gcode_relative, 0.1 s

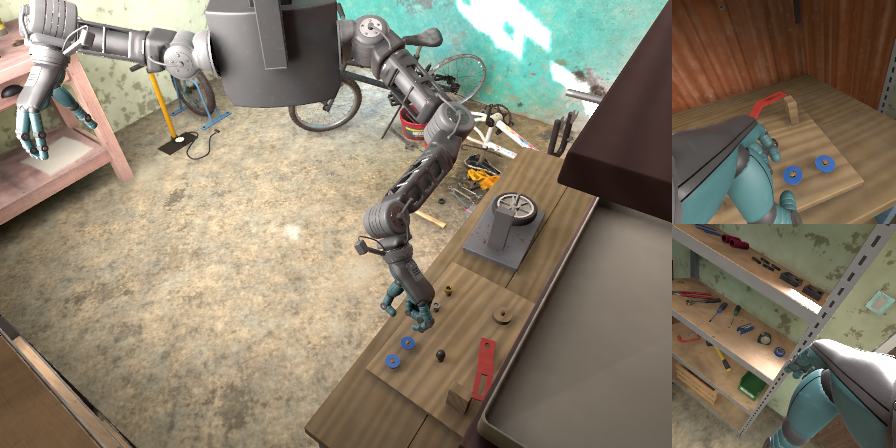R 454 -396 403, 9 12 -99, 85 -53 1, 96, tips 15 -12 123, 21 106 124, 4 106 125, -13 107 122. L 718 247 60, 29 -24 -93, -67 -74 -2, 25, tips 16 -19 106, 16 -74 108, 6 -43 74, -10 -41 66. Base. Camera 1237 128 882, -71 -1 -70, 5 100 -6

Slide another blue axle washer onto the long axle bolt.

T2 G91 G1 X2.3 Y-2.4 Z-2.7 A0.0 B0.0 C0.0 S24.5
